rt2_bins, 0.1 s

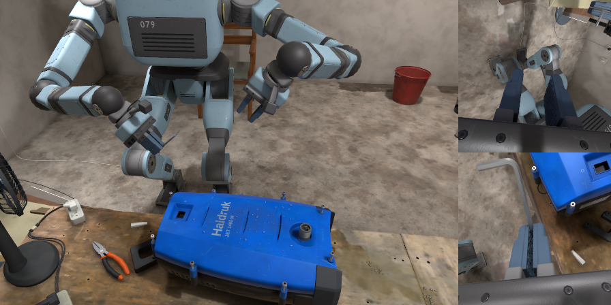R 632 88 244, 13 70 -71, 98 -22 -4, 3. L 602 332 351, -10 -57 -82, -14 -81 58, 28. Camera 1342 374 742, -81 -10 -57, -12 99 -1

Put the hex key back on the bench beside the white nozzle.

0 138 114 114 109 134 122 255 125 137 130 128 128 128 178
